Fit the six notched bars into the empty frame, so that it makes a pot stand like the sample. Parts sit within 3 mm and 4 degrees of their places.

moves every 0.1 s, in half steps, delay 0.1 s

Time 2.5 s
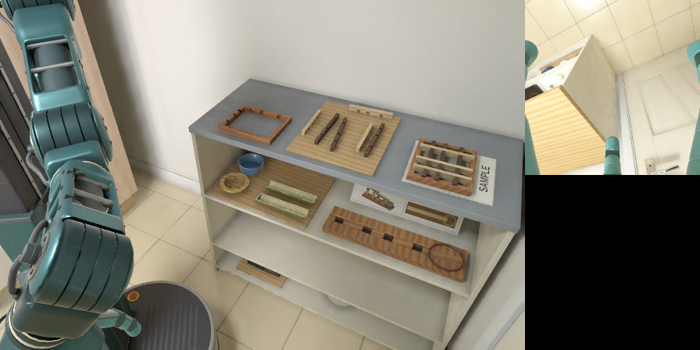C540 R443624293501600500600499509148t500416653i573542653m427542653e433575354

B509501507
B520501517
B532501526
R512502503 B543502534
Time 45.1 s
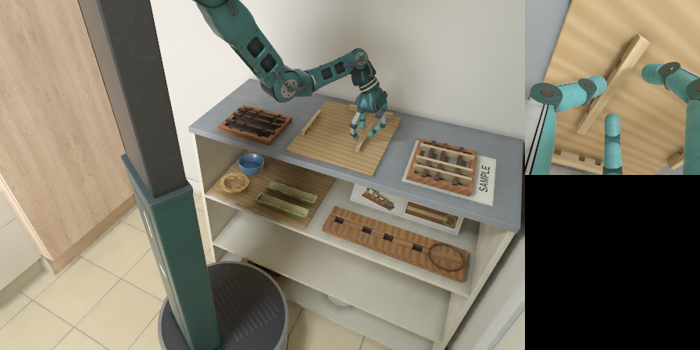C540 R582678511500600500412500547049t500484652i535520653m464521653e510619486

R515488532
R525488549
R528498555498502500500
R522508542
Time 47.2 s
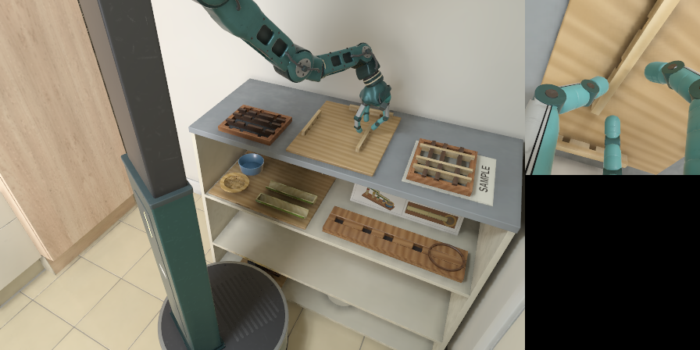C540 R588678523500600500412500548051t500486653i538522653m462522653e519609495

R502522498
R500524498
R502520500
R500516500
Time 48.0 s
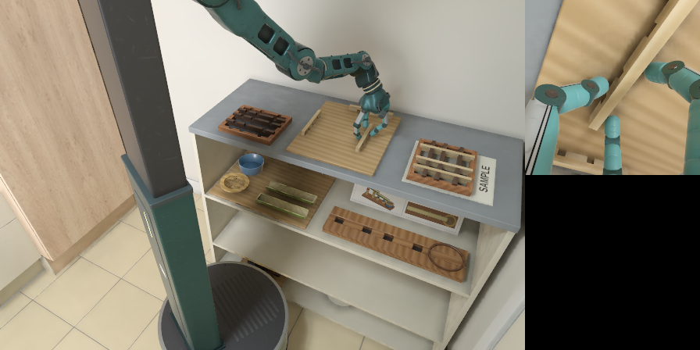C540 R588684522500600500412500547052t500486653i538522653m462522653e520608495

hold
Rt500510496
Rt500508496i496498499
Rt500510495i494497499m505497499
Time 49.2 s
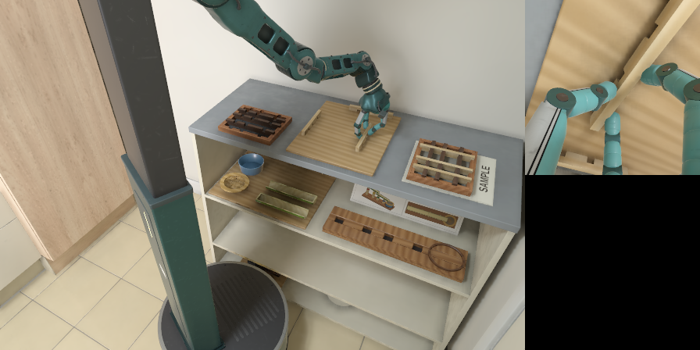C540 R588683522500600500412500547037t500496651i533519653m467519653e520608495

R481452506
R457442512
R419458520
R392482529
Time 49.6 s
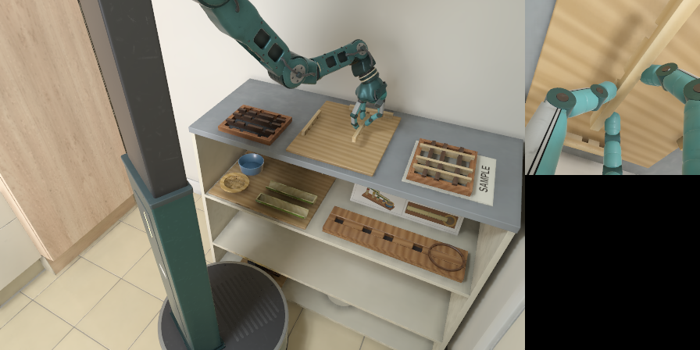C540 R580673525501600501412500547037t500496651i533519653m467519653e511615493

R378498533
R378500533498502502500
R378502533
R380502534
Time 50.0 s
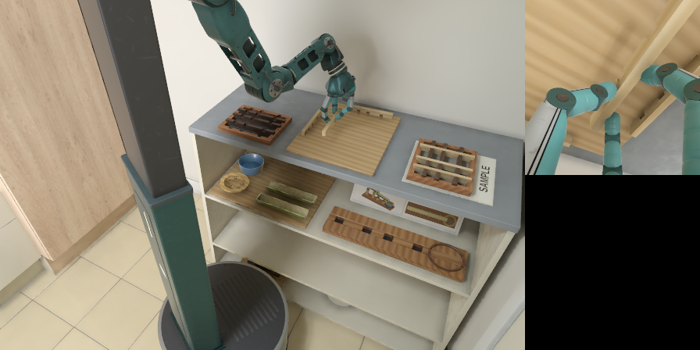C540 R554673532501600500412501548037t500496651i533519653m467519653e495624491

R380502532
R378500531
R378500533502500500500
R378502533504500498500
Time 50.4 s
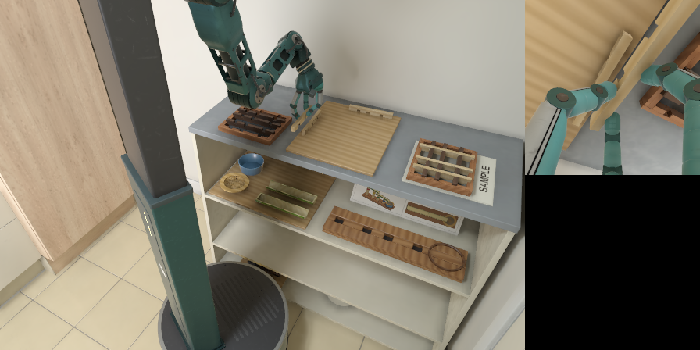C540 R529673539501600501412501548037t500496651i533519653m467519653e483627489

R378506533
R386512530
R427522521498500504500
R469528509495500506500
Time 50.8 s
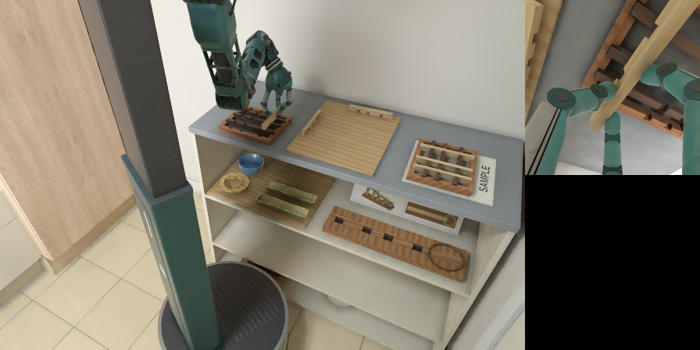C540 R507675544502600501412501548037t500496651i533519653m467519653e476628489

R494520503
R500508502
hold
hold
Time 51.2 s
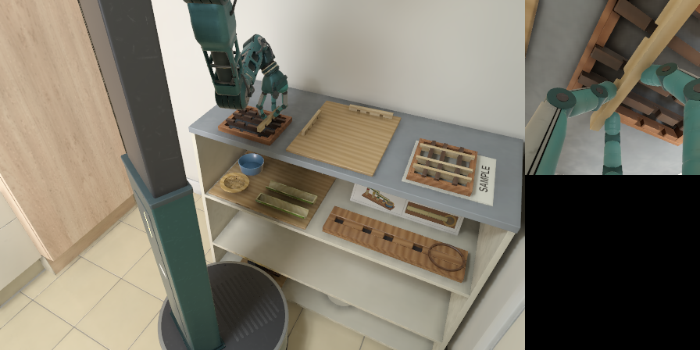C540 R507678545500600500412500548037t500496651i533519653m467519653e476628490

R502504496505500509500
R505510492508500515500
R505516492507500513500
R502516496
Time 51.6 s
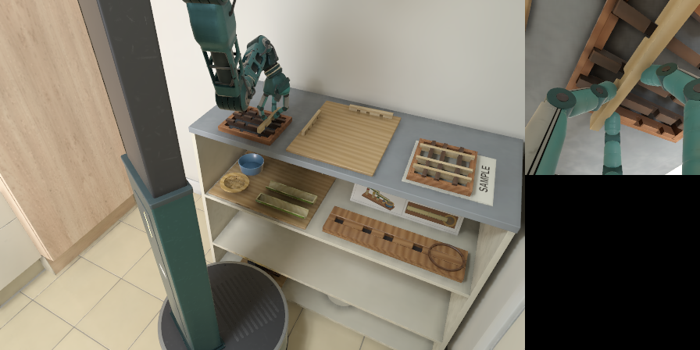C540 R507680544492600504412491547037t500496651i533519653m467519653e477629487

R500514498
R498510500
R498508500
R500508500
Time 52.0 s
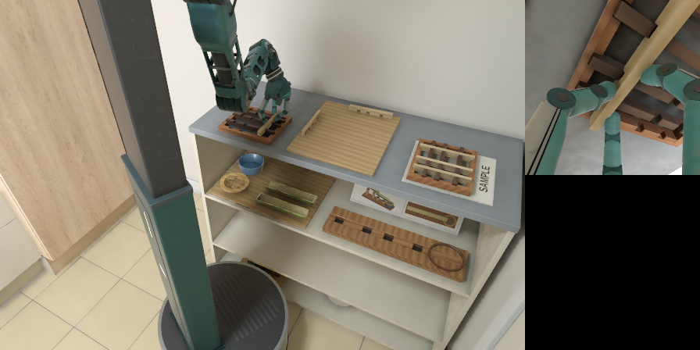C540 R507682544492600504412491547037t500496651i533519653m467519653e477629487

R500508500
R500510500
R500512500
R500512500
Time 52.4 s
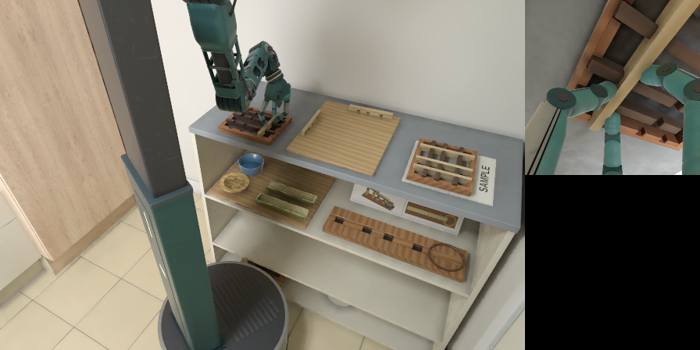C540 R507684544492600504412491547037t500496651i533519653m467519653e477629487

R500508500
hold
hold
Rt500494500i506504500m494504500
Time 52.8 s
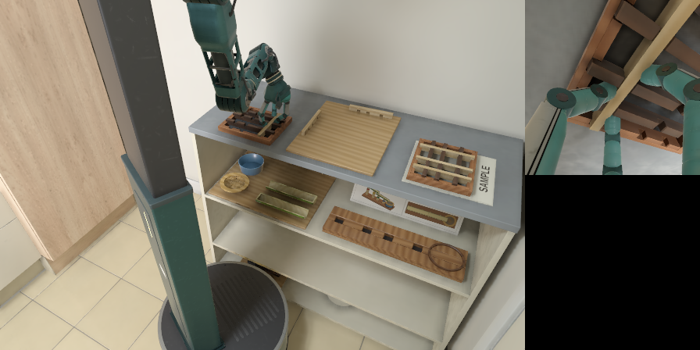C540 R507685544492600504412491547037t500496651i533519653m467519653e477629487

Rt500495499i507504500m493504500
Rt500495499i507504500m493504500
Rt500493501i506503500m494503500
Rt500495502i501500500m499501500
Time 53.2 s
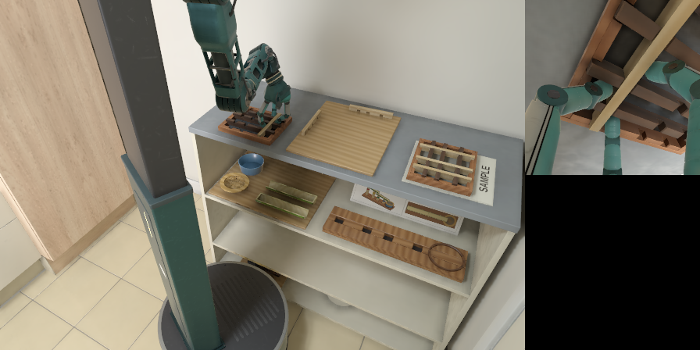C540 R507685544492600504412491547052t500489650i540523653m460523653e477629487

Rt500497502i499499500m501499500
Ri498499500
Ri498499500
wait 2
R500486500
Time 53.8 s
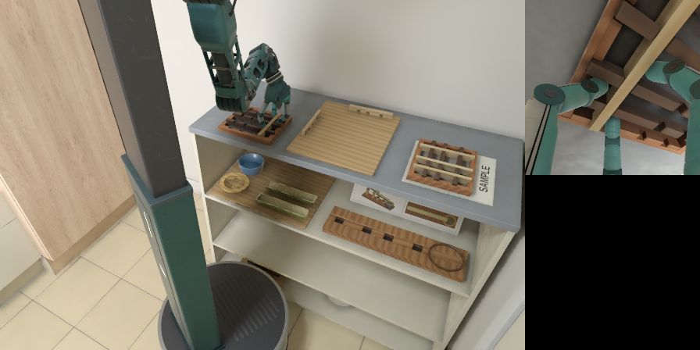C540 R507685544492600504412491547053t500486652i539522653m461523653e477629487

R504470498
R523454494498500498500
R547450491498500496500
R576466484497500494500
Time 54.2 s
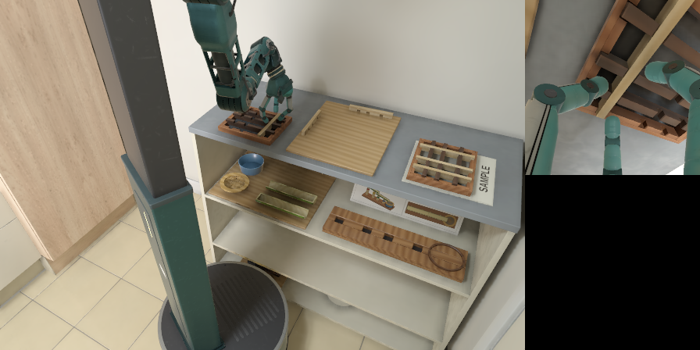C540 R512677543494600504412493547053t500486652i539522653m461523653e478629488

R599488478497498494500
R611498477495498493500
R607502479495498491500
R576510484
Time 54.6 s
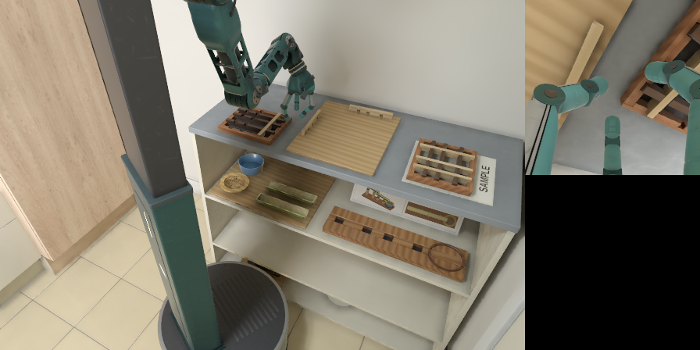C540 R533675538498600500412498547053t500486652i539522653m461523653e486627490

R543516490
R516512498500500496500
hold
R498502500
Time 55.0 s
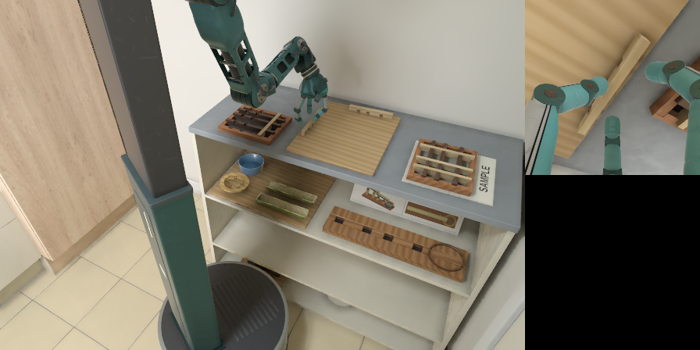C540 R539678537500600500411500546053t500486652i539522653m461523653e488626490

hold
R500502500
R500510498
R500518498
R500524498
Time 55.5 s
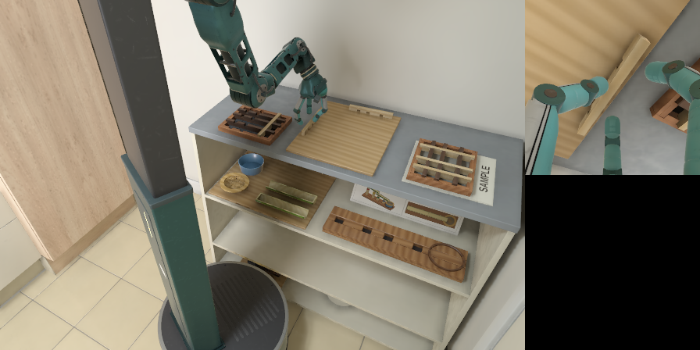C540 R539679537500600500411500546053t500486652i539522653m461523653e487626490

R500526500
R500522500
R500516500
R500508500
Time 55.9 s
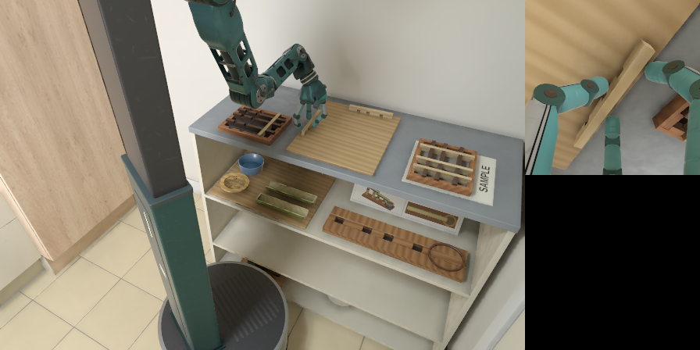C540 R539684537500600500411500546053t500486652i539522653m461523653e487626490

hold
hold
Rt500509498i493496500m507496500
Rt500510497
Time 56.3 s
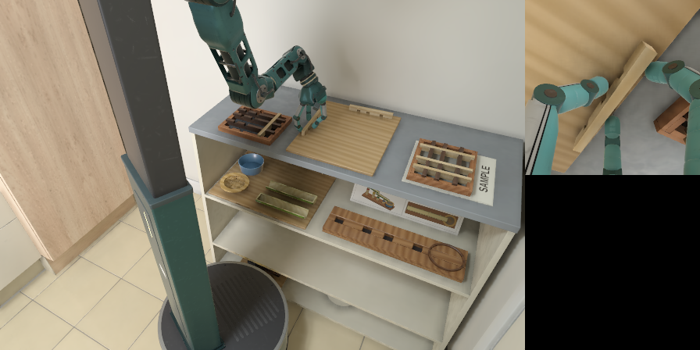C540 R539685537500600500411500546049t500488652i537522653m462522653e487626490

Rt500510497
Rt500508497
Rt500510496i497498499m504497499
Rt500510495i495497498m506496498
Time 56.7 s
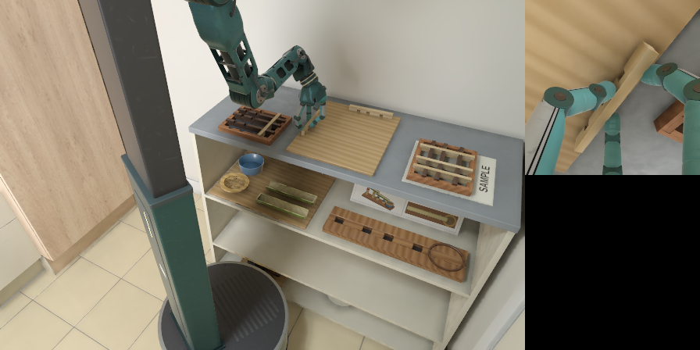C540 R539685537500600500411500546039t500495650i534519653m466520653e487626490

Rt500511495m508495498
Rt500512494i493496498m509495498
Rt500513493i492495498m509495498
Rt500514491i491495498m509495498
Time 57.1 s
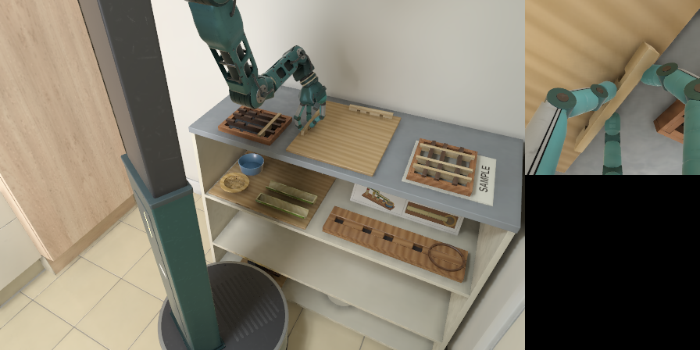C540 R539685537500600500411500546037t500496651i533519653m467519653e487626490

hold
hold
R500484500
R500468502500502500500
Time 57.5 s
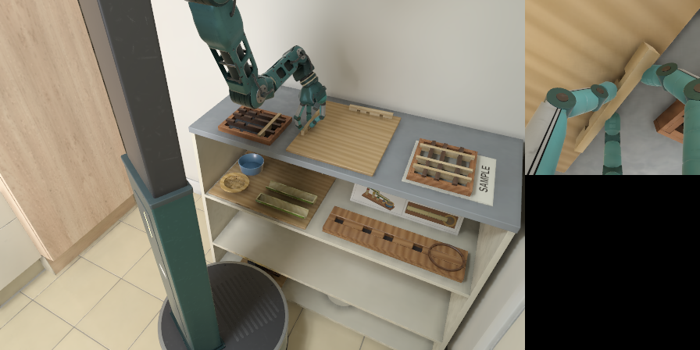C540 R539684537500600500411500546037t500496650i533519653m467519653e487626490

R495450510500516500500
R492444521502534498500
R501460548508552497500
R513484572513562493500
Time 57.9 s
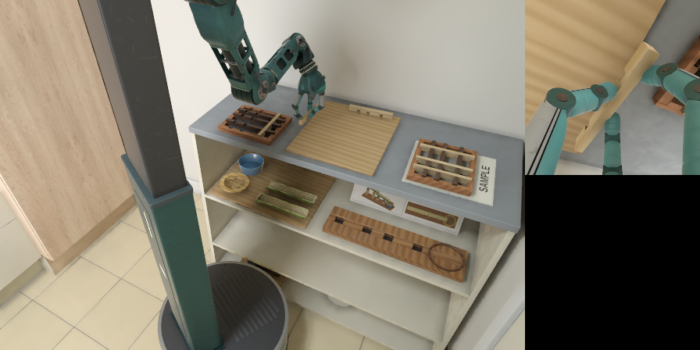C540 R538674542502600503424500565037t500496650i533519653m467519653e490623496

R517496584517564494500
R513498586521564494500
R504498579523566496500
R493498568522566500500
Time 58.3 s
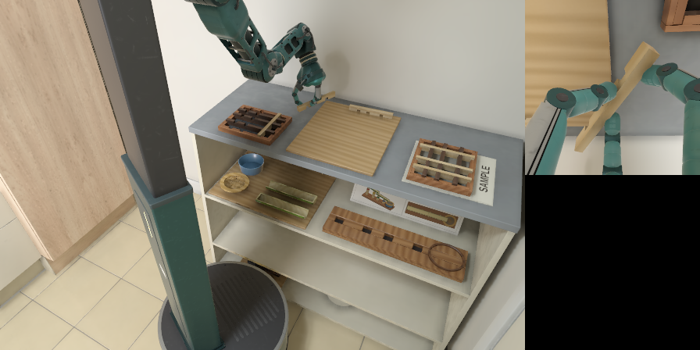C540 R541673560510599513462491592037t500496650i533519653m467519653e496613510

R484498561519568506500
R476498556517568512500
R471496549515568514500
R465496545512568515500
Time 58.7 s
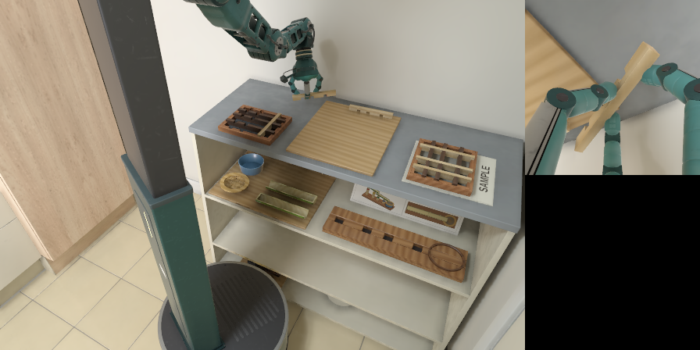C540 R536673572512597520511479597037t500496650i533519653m467519653e500602520

R460494538510566517500
R454492531510566517500
R452494521510568519500
R446496514508568519500
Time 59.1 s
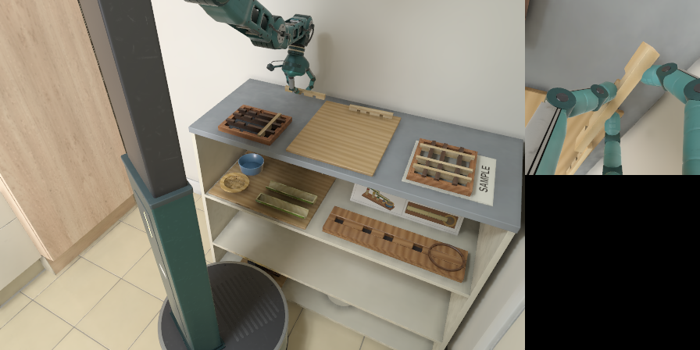C540 R527672579511597521558477578037t500496650i533519653m467519653e501598523

R443498506506566519500
R440500500506566519500
R439500488502568520500
R436500477498568520500
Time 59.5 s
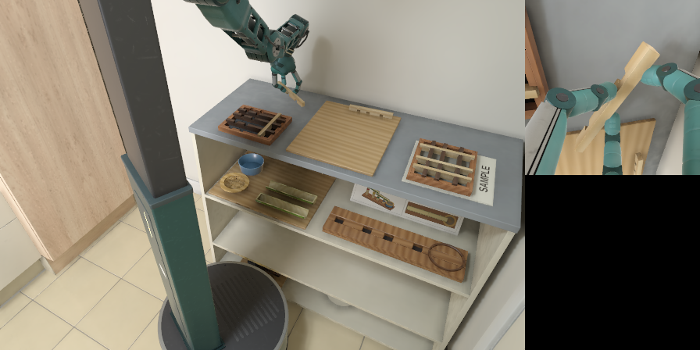C540 R514671579508598519590485541037t500496650i533519653m467519653e496608516

R434500463494566517500
R431502449490566517500
R431502428488564515500
R431506412487564513500
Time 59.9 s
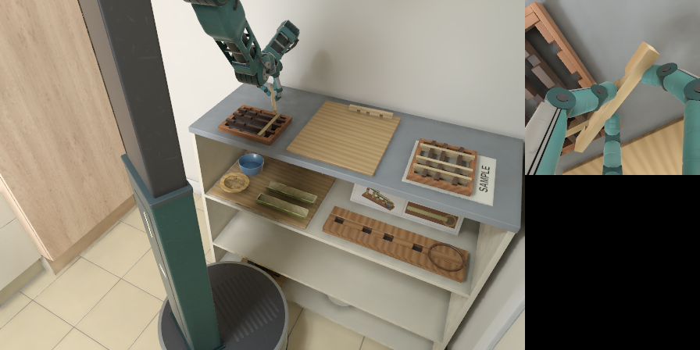C540 R500672568503599510600497495037t500496650i533519653m467519653e488621502

R436512417487564511500
R445518434485562508500
R466526464489544505500
R485530488494520501500
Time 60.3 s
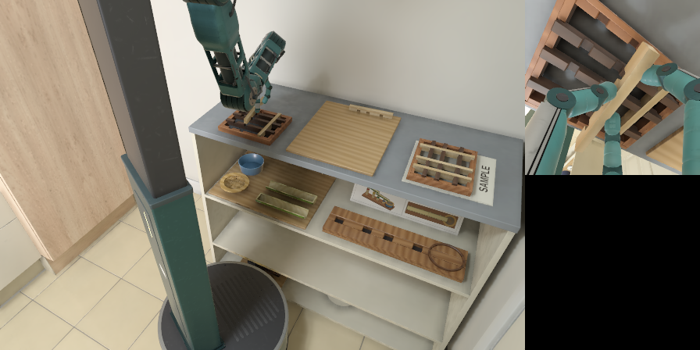C540 R488675554500600501589501455037t500496650i533519653m467519653e479629486

R498522500498506500500
hold
hold
hold
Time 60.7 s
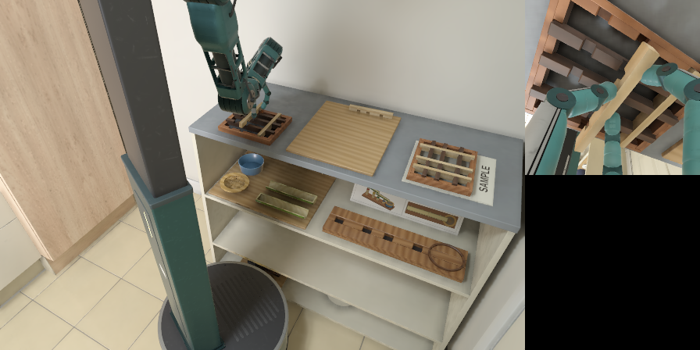C540 R488678554500600500588500453037t500496650i533519653m467519653e479629485

hold
hold
R499506506497500494500
R497514510491502487500
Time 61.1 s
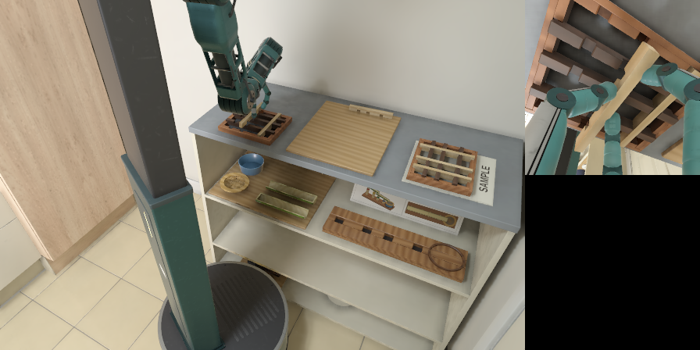C540 R488678554501600499588498453037t500496650i533519653m467519653e479629486

R495516508493502489500
R498516502
R500512498
R500510498
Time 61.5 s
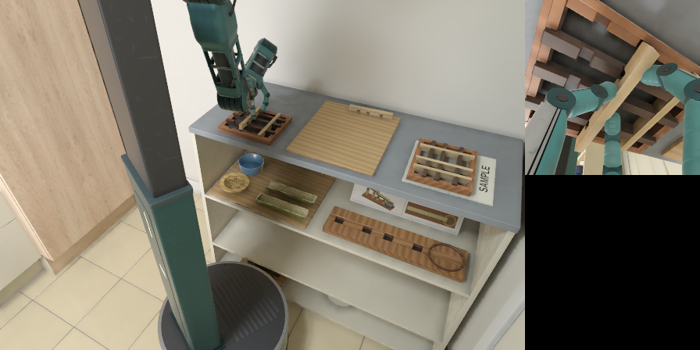C540 R488681555506600496587493452037t500496650i533519653m467519653e478629487

R500508500
R500508500
R500510500
R500512500
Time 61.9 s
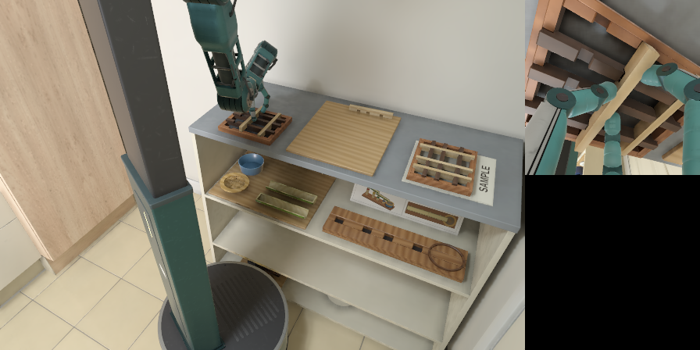C540 R488683555506600496587493452037t500496650i533519653m467519653e478629487

R500512500
R500510500
hold
hold
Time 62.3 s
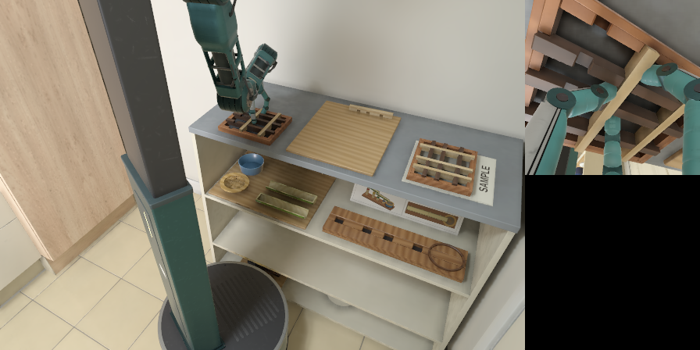C540 R488685555506600496587493452037t500496650i533519653m467519653e478629487

hold
Rt500494500i507504500m493504500
Rt500495499
Rt500495499i507504500m493504500
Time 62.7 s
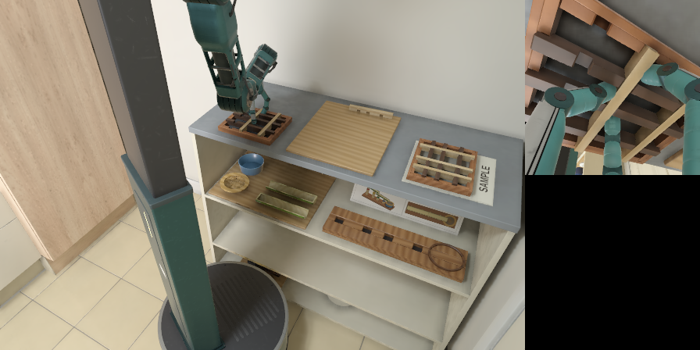C540 R488685555506600496587493452045t500493650i537521653m463521653e478629487

Rt500492502i505503500m495503500
Rt500495503i503502500m499500500
Ri502501500m502499500
Ri500500501
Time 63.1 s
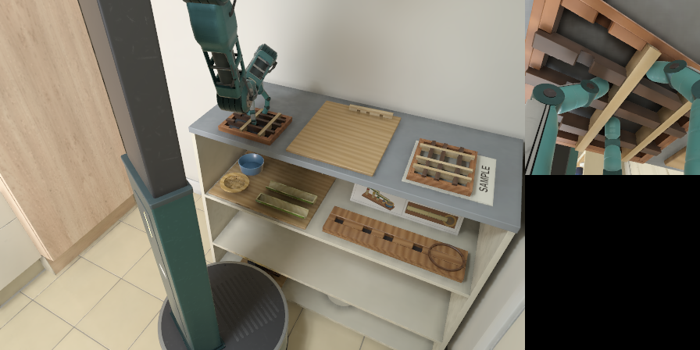C540 R487685555506600496587493452054t500486652i540523652m460523653e478629487

Rt500501500i498499500
Ri497498500
Ri498499500
Rt500499500
Ri501500500
R500498500
R500486500
R504468500500496500500
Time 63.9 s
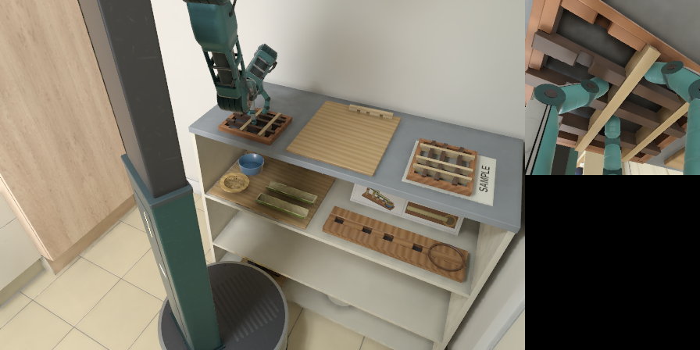C540 R487685555506600496587493452052t500486652i538522653m461522653e478629487

R521452508500480500500
R542448521500462500500
R564464545504448498500
R580486563510438497500
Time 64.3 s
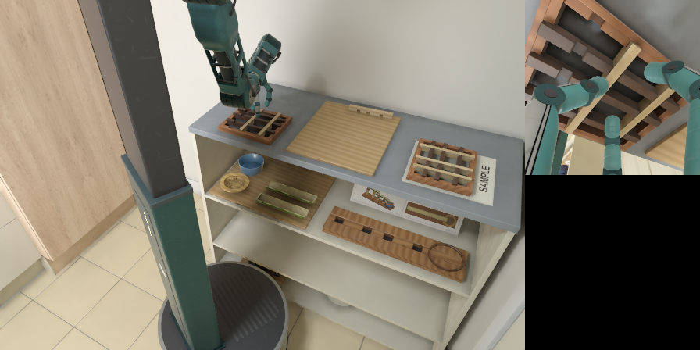C540 R493675558507600498595493469052t500486652i538522653m461522653e483625496

R588498566513436493500
R586500557513436489500
R584498543512436485500
R582498527508436483500
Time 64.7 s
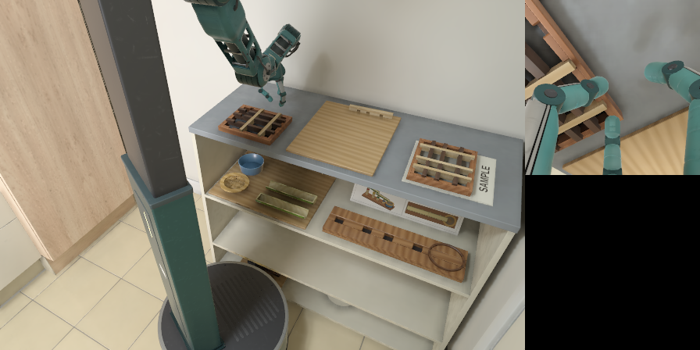C540 R512675571510599511598488514052t500486652i538522653m461522653e494614510

R579498514502434484500
R578498506496432483500
R573498496492430483500
R568500485490430483500
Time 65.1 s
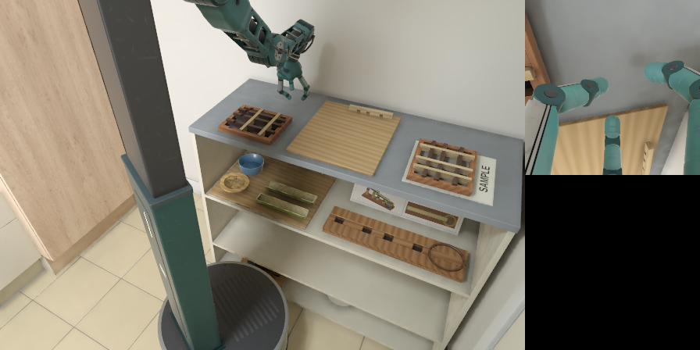C540 R529675574515597518578478558052t500486652i538522653m461522653e502603518

R559500476490432485500
R552498467488432485500
R546498463486432484500
R544500462485432486500
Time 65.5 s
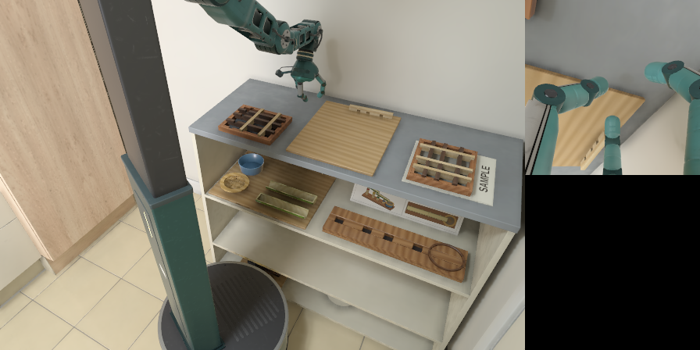C540 R541675568516597518538477590052t500486652i538522653m461522653e505601519

R544502468485432488500
R545500473483432490500
R550494481483432490500
R554488488485430492500
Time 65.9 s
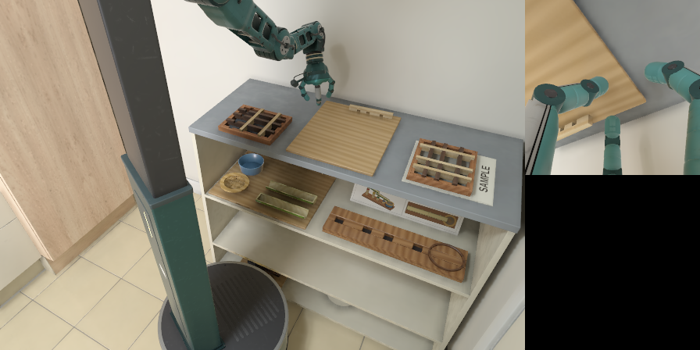C540 R551674562515598515488487598052t500486652i538522653m461522653e505603516

R559480494485430494500
R564470501485432494500
R568456505484432496500
R568448505486430499500
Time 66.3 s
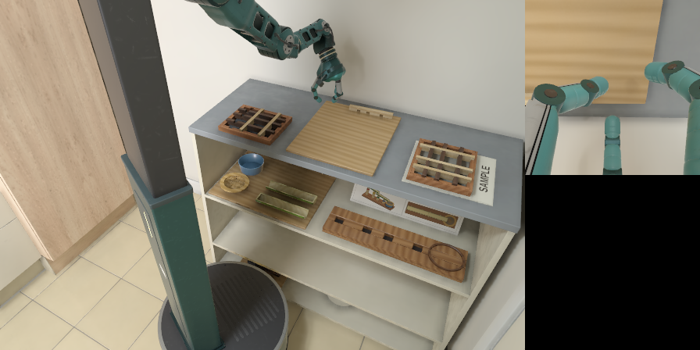C540 R564669561512599511441499581052t500486652i538522653m461522653e509600516

R568438507486430499500
R568430505488430501500
R568418505488430503500
R566414503487432507500
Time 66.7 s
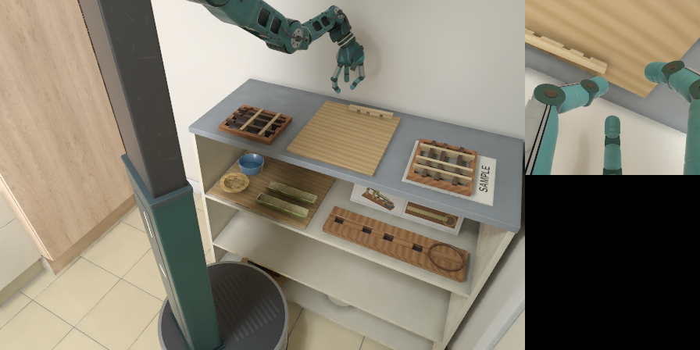C540 R578656562507600506409504542052t500486652i538522653m461522653e516595516

R564412505489438509500
R556416504491444507500
R540436504496458504500
R522460502498476502500
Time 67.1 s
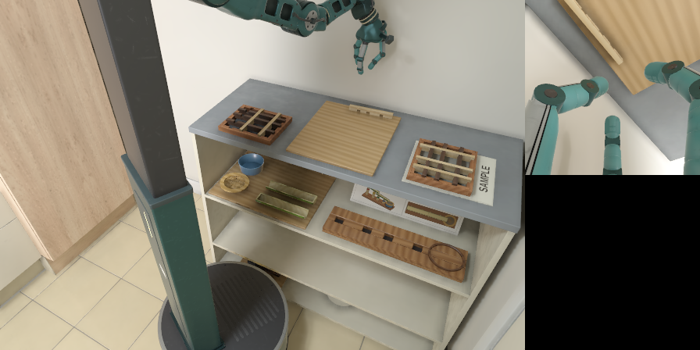C540 R590638563501600500400501499052t500486652i538522653m461522653e526582516

R510480501500490500500
hold
hold
hold
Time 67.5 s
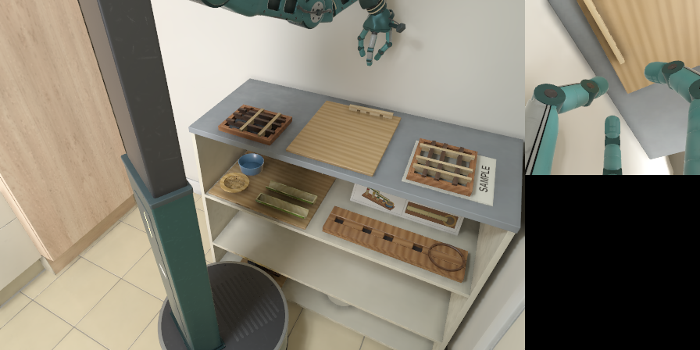C540 R592634563501600500400500492052t500486652i538522653m461522653e527580516

hold
hold
R500506500e500506500
R500518500e500516500
R500530500e500530500
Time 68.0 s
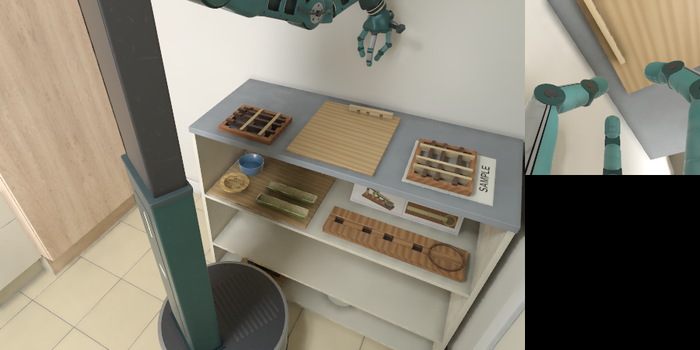C540 R592636563501600500400501492052t500486652i538522653m461522653e527582516

R500540500e500540500
R500550500e500544500
R500552500e500544500
R500550500e500544500
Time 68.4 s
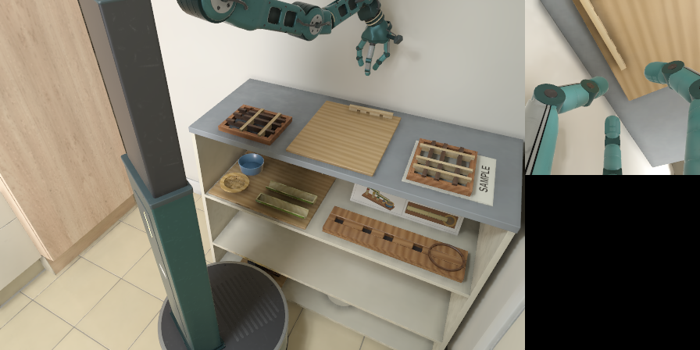C540 R592646563500600500400500492052t500486652i538522653m461522653e527591516

R500544500e500544500
R500542500e500542500
R500538500e500542500
R500540500e500542500
